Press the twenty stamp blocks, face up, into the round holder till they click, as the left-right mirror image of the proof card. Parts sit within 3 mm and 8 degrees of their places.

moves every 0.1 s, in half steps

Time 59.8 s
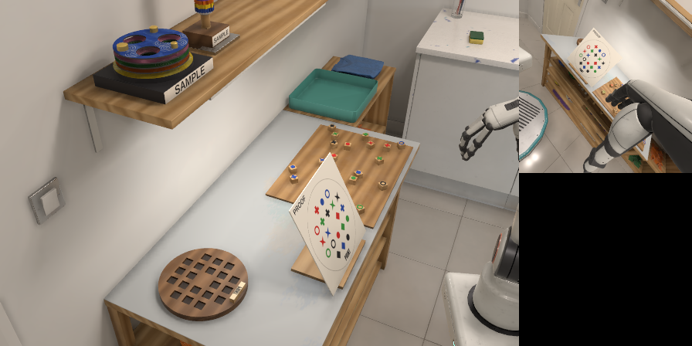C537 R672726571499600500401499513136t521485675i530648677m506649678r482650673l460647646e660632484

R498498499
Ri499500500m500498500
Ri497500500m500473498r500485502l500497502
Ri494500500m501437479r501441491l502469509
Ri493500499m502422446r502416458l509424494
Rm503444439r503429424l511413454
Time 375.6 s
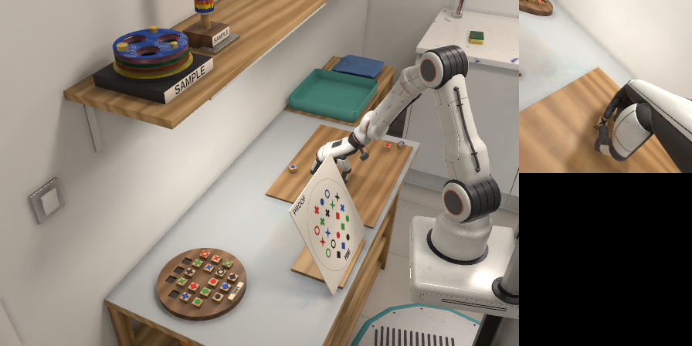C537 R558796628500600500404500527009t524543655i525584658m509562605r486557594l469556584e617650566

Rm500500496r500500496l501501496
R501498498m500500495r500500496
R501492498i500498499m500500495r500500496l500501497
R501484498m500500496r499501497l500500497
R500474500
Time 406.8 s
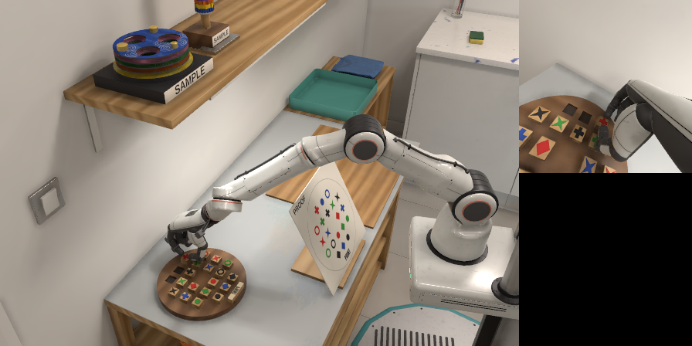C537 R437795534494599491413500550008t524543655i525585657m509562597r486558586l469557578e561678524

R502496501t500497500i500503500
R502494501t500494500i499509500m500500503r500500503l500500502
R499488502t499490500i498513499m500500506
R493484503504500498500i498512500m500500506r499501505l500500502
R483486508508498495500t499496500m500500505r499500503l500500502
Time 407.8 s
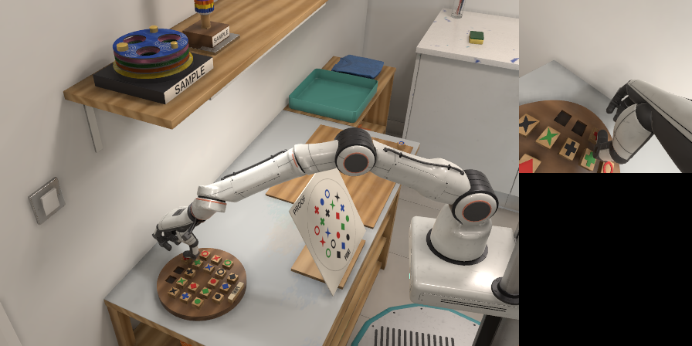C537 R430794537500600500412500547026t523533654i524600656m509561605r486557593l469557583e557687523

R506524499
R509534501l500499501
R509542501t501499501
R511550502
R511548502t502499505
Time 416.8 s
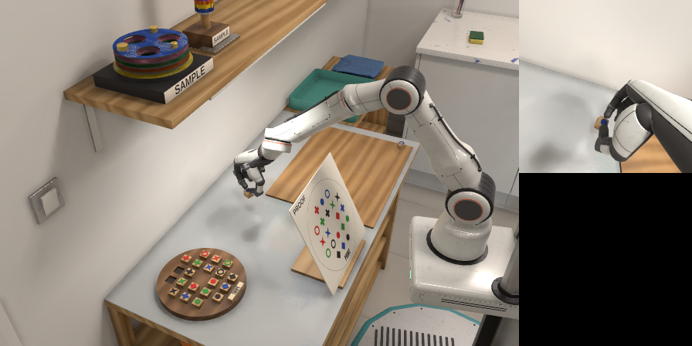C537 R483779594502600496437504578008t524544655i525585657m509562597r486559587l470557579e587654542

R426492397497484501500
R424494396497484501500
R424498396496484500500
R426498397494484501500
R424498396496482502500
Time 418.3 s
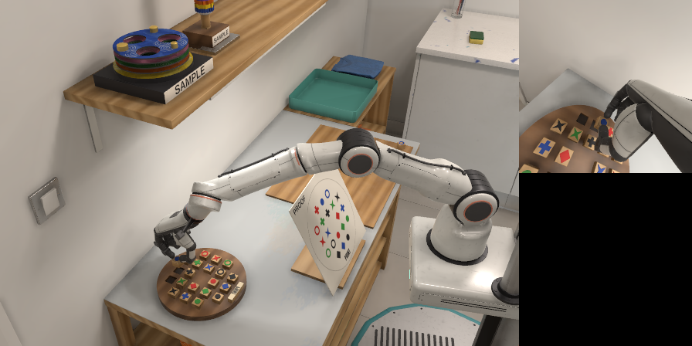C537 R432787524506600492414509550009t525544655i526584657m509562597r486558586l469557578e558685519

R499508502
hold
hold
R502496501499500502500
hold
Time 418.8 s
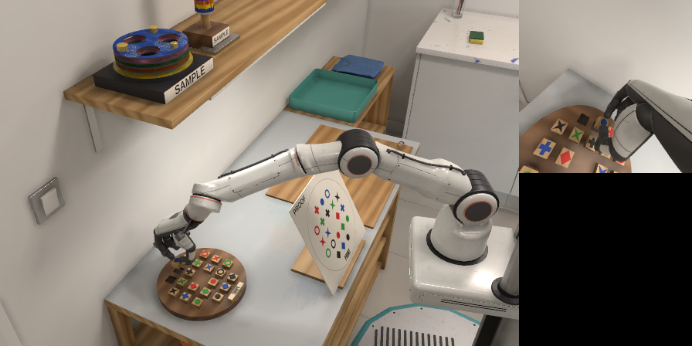C537 R432788524506599492413509549009t525543655i526584657m509562597r486558586l469557578e557686519

hold
hold
hold
R502498504
R504498505
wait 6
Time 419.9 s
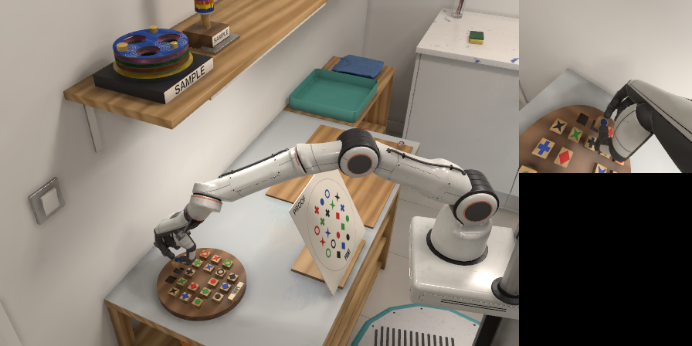C537 R432788525506599492413509549009t525543655i526584657m509562597r486558586l469557578e557686519

R502506501498500503500
R503514502495498504500
R503516502495498504500
R503514502
R502512501
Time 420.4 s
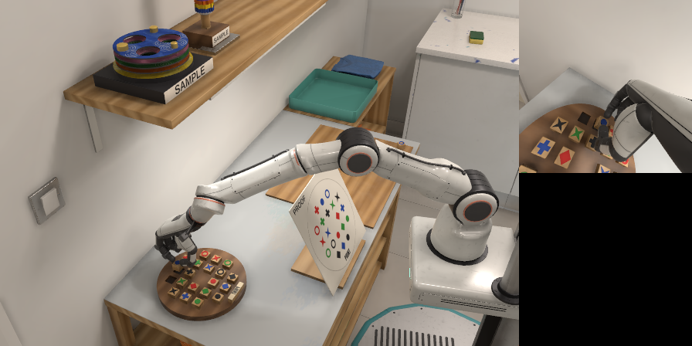C537 R432792525503599489413508548009t525543655i526584657m509562597r486558586l469557578e557685520

R502510501
R501508503
R501508506502500501500
R502506501511500505500
R503502492519500507500
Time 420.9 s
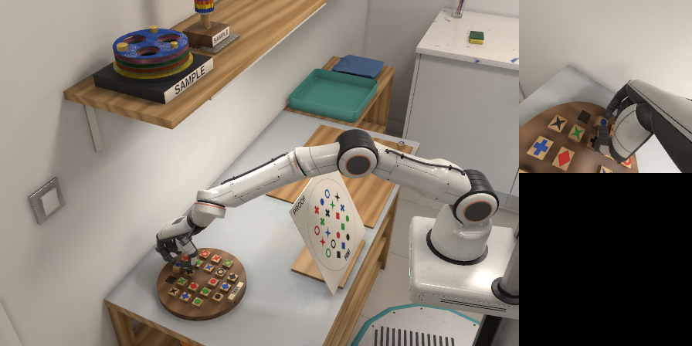C537 R432795525502600492413505548009t525543655i526584657m509562597r486558586l469557578e557686519

R503498492516500505500i500498499
hold
hold
hold
hold
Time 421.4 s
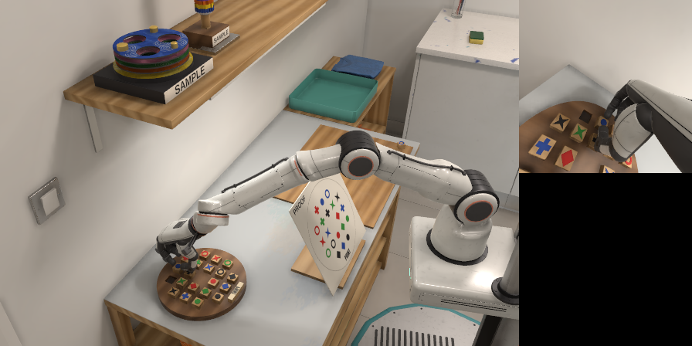C537 R432795525500600499413500549009t525543655i525584657m509562597r486558586l469557578e557686517

Rt500502499i500499500
R502496501t500499500i500499500
Ri500501500
Rt500498500i500502500
R503496499t500497500i499506500m500500501r500500501l500500501
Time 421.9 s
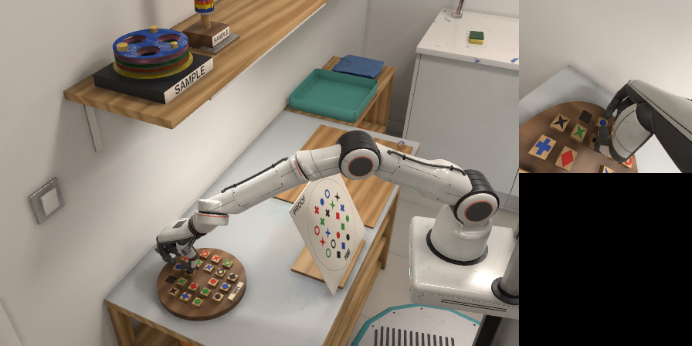C537 R432795525500600499413500549010t525542655i525585657m509562597r486558586l469557578e557686517

R502492501t499492500i498511500m500500503r500500503l501499503
R498488503t498489501i498514499l501498504
R494486506t499493499m499500506r500500503l501498504
R485490509500498500500r500500503l500500503
R477494514t500501499m500500504r500500503l501500502
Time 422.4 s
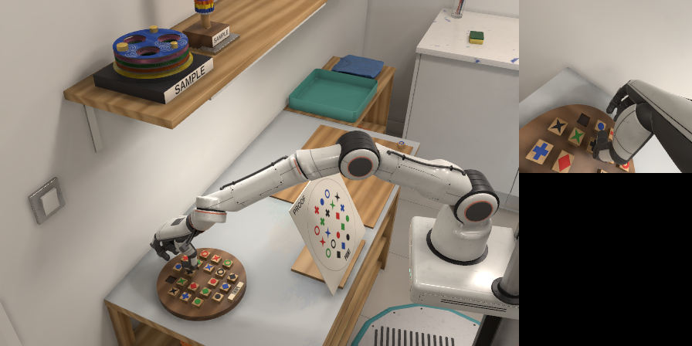C537 R429792525500600499412500548028t523532655i523600656m509562603r486558590l469555583e557687518

R476500515500498500500r500500503l501500502
R480504513502498501500r500499502
R490512508502498501500r500499502
R501520503
R504524500
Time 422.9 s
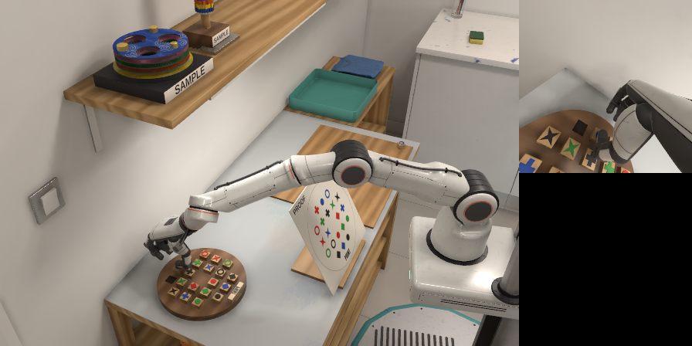C537 R425795528500600500411500546027t523533654i523600656m509562605r486557594l470555585e554694519

R506534502
R509542501
R511550502t501500503
R509550504t502499505
Rt502498506
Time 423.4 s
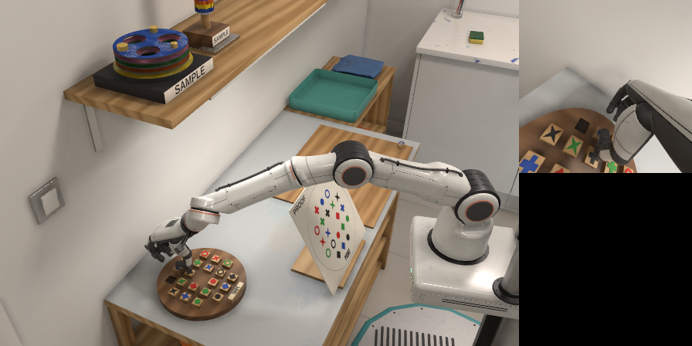C537 R426796527500600499411501546025t522535650i523600656m509562605r486557594l470555585e554695519

Rt502497507
Rt502497508
R506540506t502496508
R501512506t503496509
R499482509t502495509
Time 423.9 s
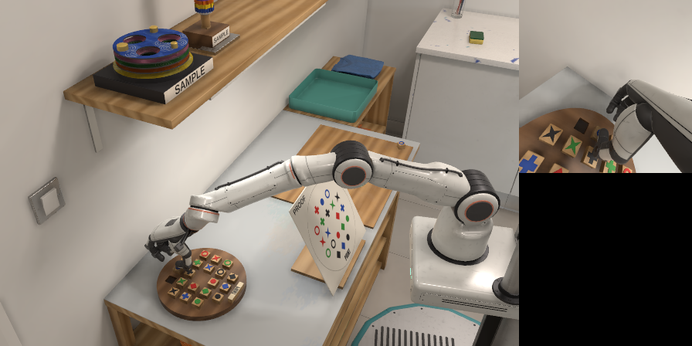C537 R426795527501600499411502546025t523535653i523600656m509562605r486557594l470555585e554695519

R512464522502504504500t502494507
R533452538502506504500
R552444560502506504500t499501497
R567446574502508501500t498503495
R577452588500512500500
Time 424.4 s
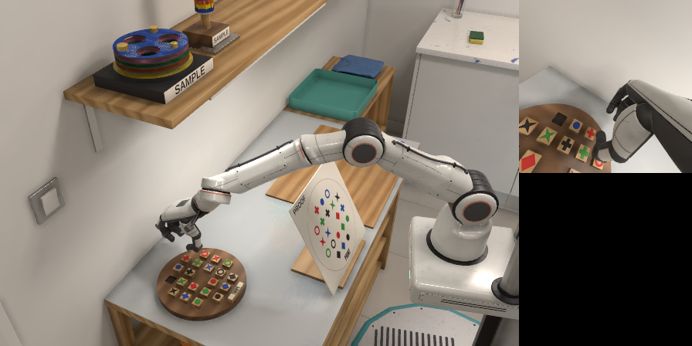C537 R435784540499600500414499551029t524531657i523600656m509562605r486557594l470555585e562677523

R583456592498512499500
R585462593499512497500
R587464594499512497500
R588468592499512497500
R589472591502512497500
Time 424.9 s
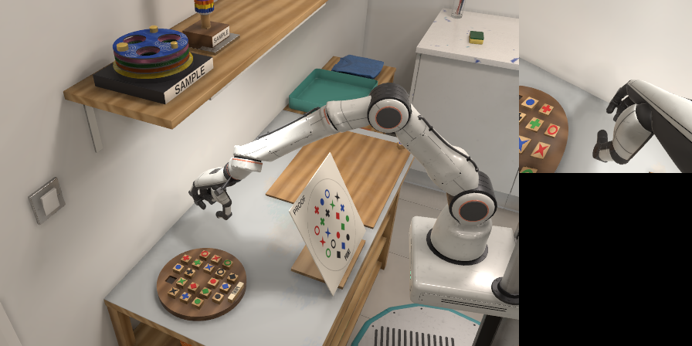C537 R458773565498600499420499560027t523533655i523600656m509562605r486557594l470555585e578659532

R590474589502512497500
R593476591499514497500
R595480590499512497500
R596482588501512498500
R596484588501514498500
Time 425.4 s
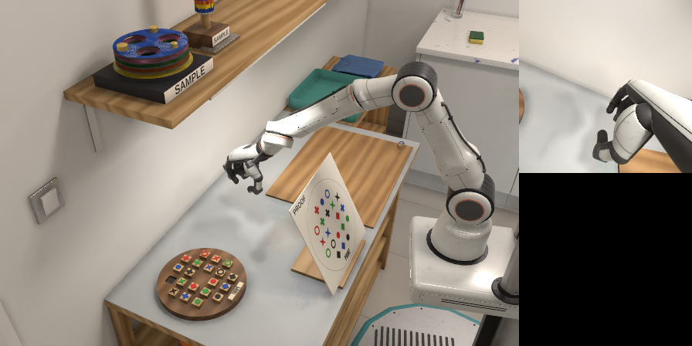C537 R483768589499600500428499569027t523533655i523600656m509562605r486557594l470555585e594648538

R597486586499514497500
R598488585499512497500
R599490583501512498500
R602492582502512497500
R604494582502512497500
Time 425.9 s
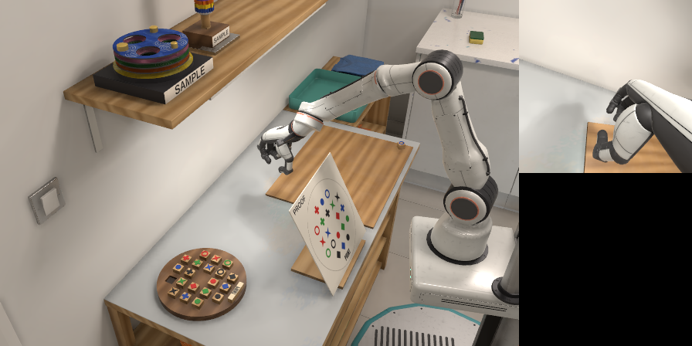C537 R508765610499600499436500577027t523533655i523600656m509562605r486557594l470555585e607643541

R602498578501512498500
R604500579501514498500
R603500576501514498500
R606500576501512498500
R607504574501512498500
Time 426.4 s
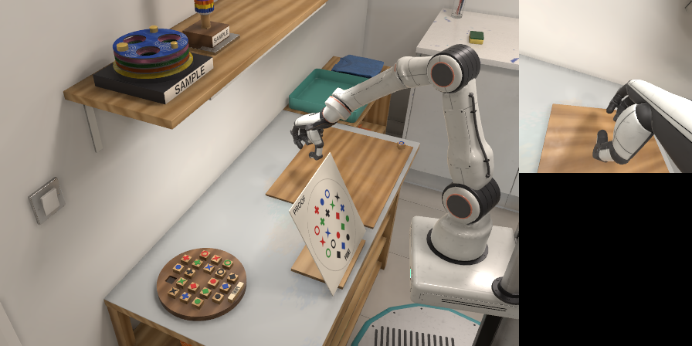C537 R539765634499600500446500584027t523533655i523600656m509562605r486557594l470555585e617641545

R608508572501512498500
R608508572501512498500
R611510572501512498500
R610512569501512498500
R611516567501512498500
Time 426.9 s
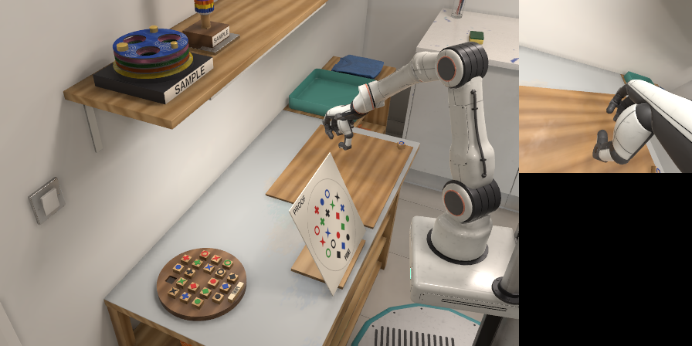C537 R565768651499600499455500589027t523533655i523600656m509562605r486557594l470555585e623641551

R614518567501512498500
R614520564501512498500
R613524561502512497500
R611526560502512497500
R612528558501512498500
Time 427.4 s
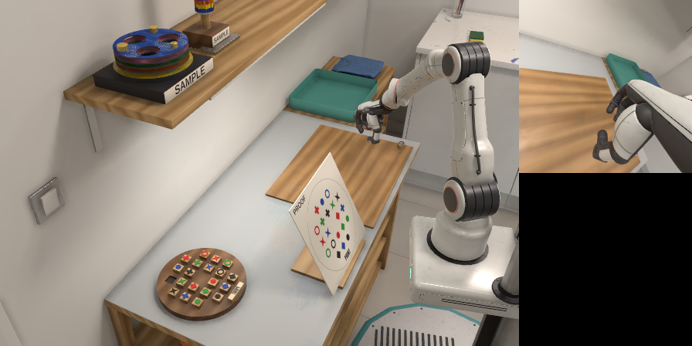C537 R599774671499600499466501594027t523533655i523600656m509562605r486557594l470555585e630645562

R612530556501510498500
R611534553503510499500
R606534549504512498500
R596534543502510497500
R578532534501508498500
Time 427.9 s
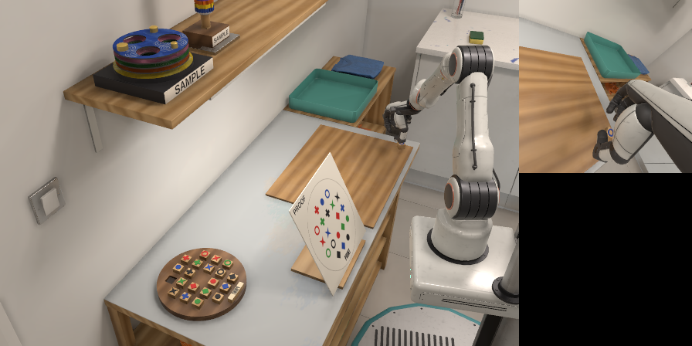C537 R629784685499600499475501597027t523533655i523600656m509562605r486557594l470555585e640653575

R560530525501506498500
R545526519504504498500
R526522512
R511516505501502498500
R502506501
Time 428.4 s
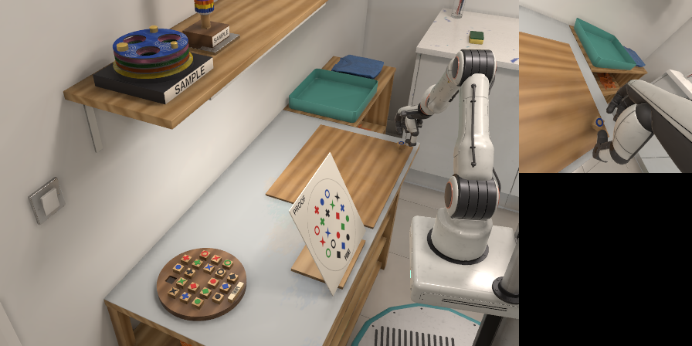C537 R640791690499600500479500598027t523533655i523600656m509562605r486557594l470555585e644659581

hold
hold
hold
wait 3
R498500496
R496500495
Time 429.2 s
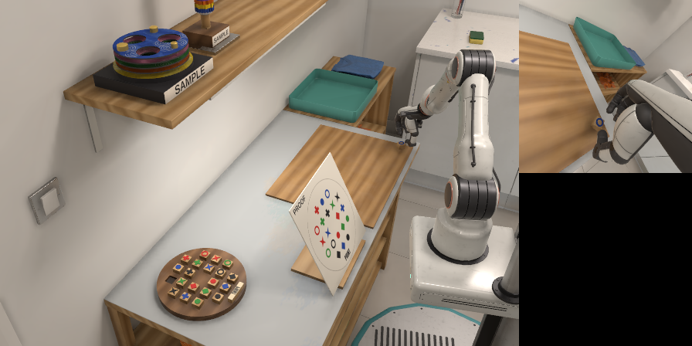C537 R640791690500600500479500598027t523533655i523600656m509562605r486557594l470555585e644659581

hold
hold
hold
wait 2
R500508504t501503499i501495500
R497516508
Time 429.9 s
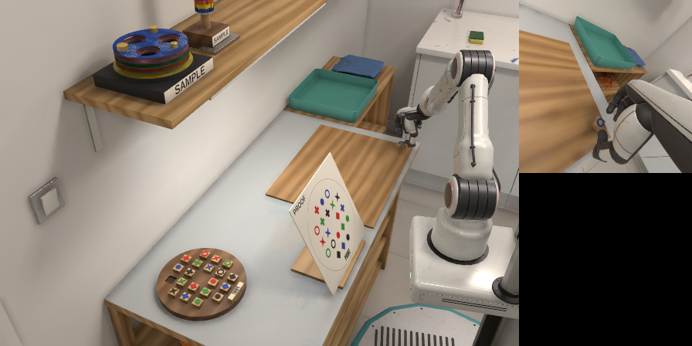C537 R639793690500600500479500598025t524534655i524598656m509562605r486557594l470555585e644659581

R498520506500498500500t500503500
R498514506t500505500i500495500
R499510502
R498506499i500495500
R498502499t501503500i501495500
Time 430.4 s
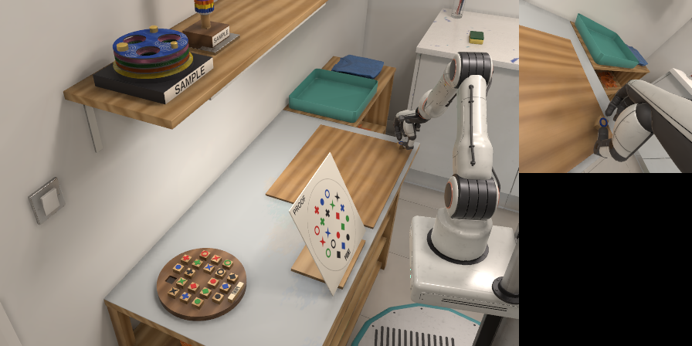C537 R639796691500600500478500598016t524539654i524591656m509562605r486557594l470555585e644662584

Ri501495500
Rt500503500i500495500
Rt500503500i500495500
Rt500504500i501495500
Rt500504500i501495500
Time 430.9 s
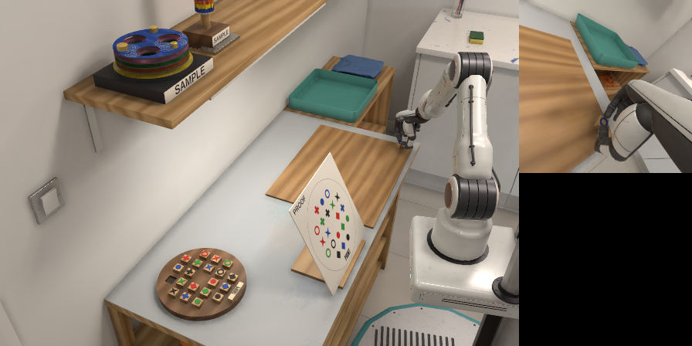C537 R639796692500600500478500598009t524543655i526585657m509562605r486557594l470555585e644662584

Rt500499500i500499500
Rt500502499i500498499m500500498r500500498l500501498
Ri500498498m500500496r500500496l500501497
Rt500504499i500497499m500500495r500500496l501500496
R499492497m500500495r500500496l501501496
R499484497r500501497
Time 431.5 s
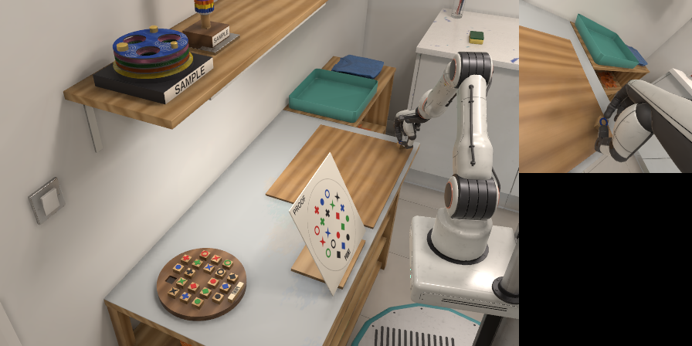C537 R639795691500600500478500598009t524543655i525584657m509562599r486557589l470556580e644662584

R501474498m500500498r500501497l500501498
R501468498
R501470498
R498476499
R498486499
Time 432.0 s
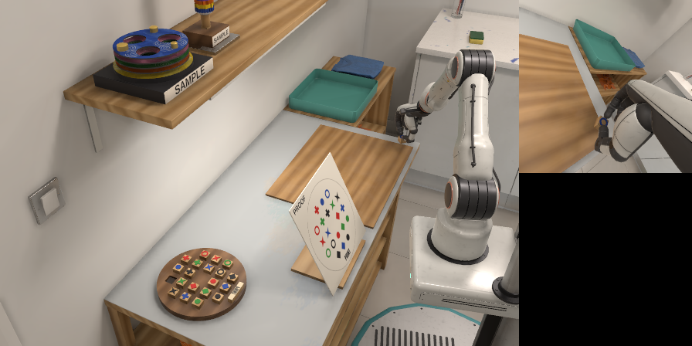C537 R639789692500600500478500598009t524543655i525584657m509562598r486558587l470557578e644659581

hold
hold
R488490490
R473482480500498500500
R451472469500494500500
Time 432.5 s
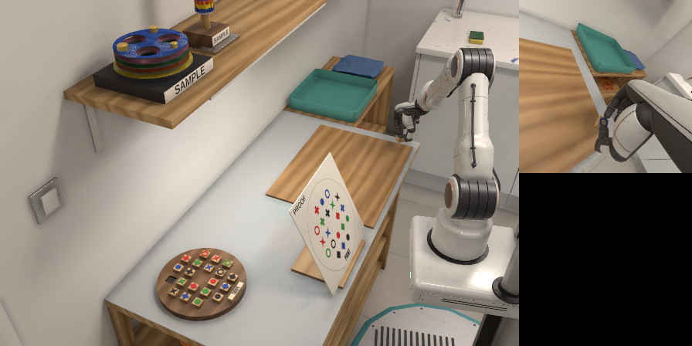C537 R635786689500600500477500597009t524543655i525584657m509562598r486558587l470557578e642656578

R434468458499492502500
R416464450499492502500
R399464442497490501500
R393466441497488501500
R390468441496488502500
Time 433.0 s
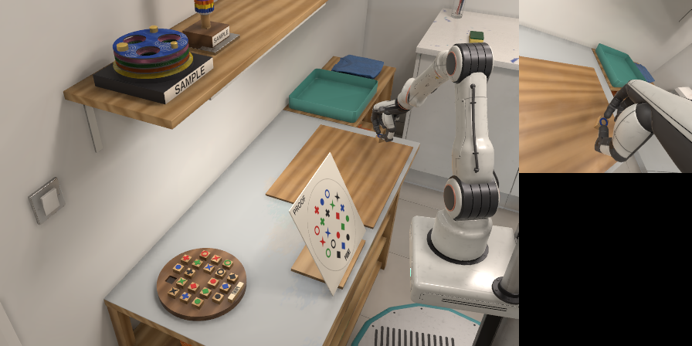C537 R609776675499600499468500595009t524543655i525584657m509562598r486558587l470557578e634647566

R390472441496490502500
R390474438496490502500
R389476436496488502500
R389478436496488502500
R392480435496488502500
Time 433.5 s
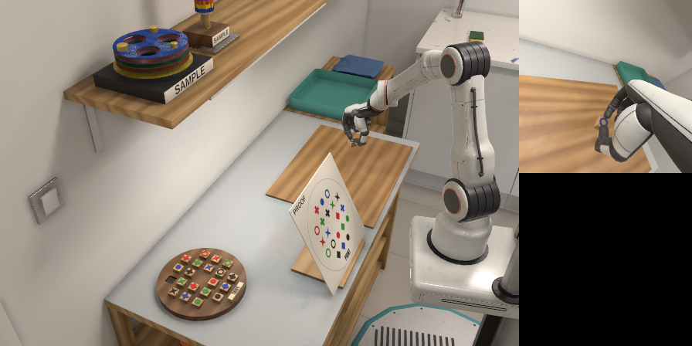C537 R579770658499600497459502591009t524543655i525584657m509562598r486558587l470557578e626642555

R391480432497488501500
R391484429496488502500
R391486429496490502500
R394488429496490502500
R395490427498488503500
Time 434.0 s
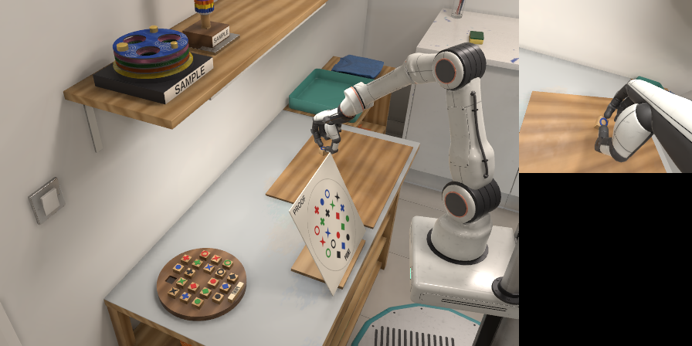C537 R550767639499600495449504586009t524543655i525584657m509562598r486558587l470557578e620641547

R395492423498488503500
R398492422496488502500
R398494422496488502500
R399498420496490502500
R400500419496490502500
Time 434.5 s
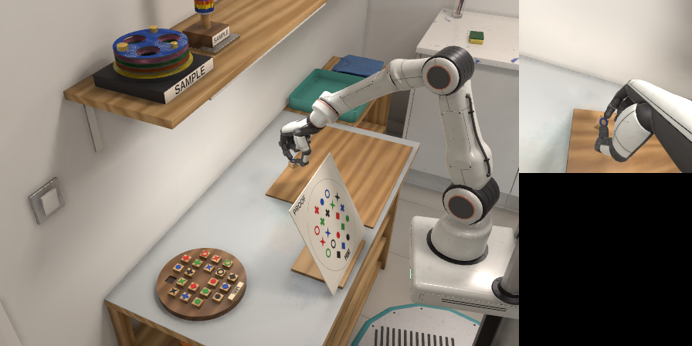C537 R522766617500600493441505580009t524543655i525584657m509562598r486558587l470557578e612641543

R403502418496488502500
R404502417498488503500
R407504416498488503500
R406504413496488502500
R408506414496490502500
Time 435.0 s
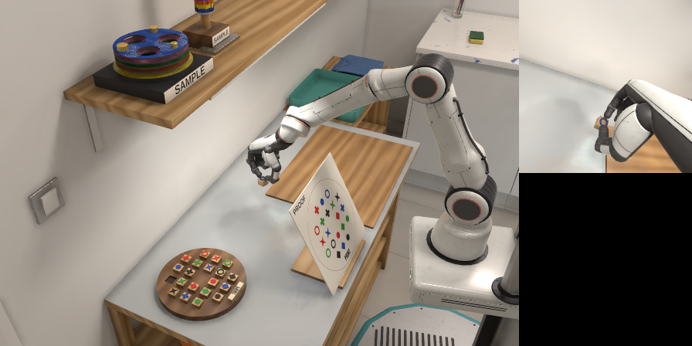C537 R495767594500600492432506573009t524543655i525584657m509562598r486558587l470557578e601645540

R411508414496490502500
R413508413496488502500
R414510411498488503500
R414512409498488503500
R413514406496490502500
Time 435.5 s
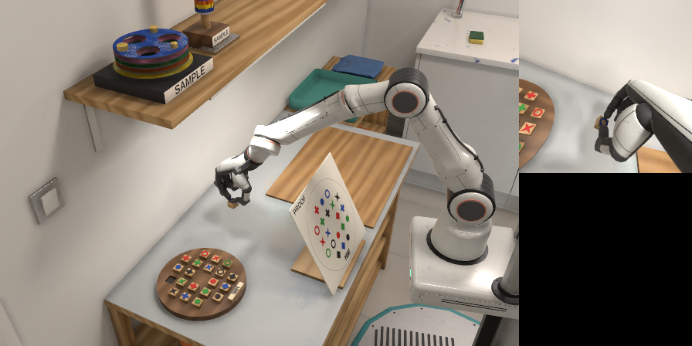C537 R473770572501599490425507566009t524543655i525584657m509562598r486558587l470557578e587652535

R415514407496490502500
R418516409499490502500
R419518407499488502500
R420520406496488502500
R423522405496490502500
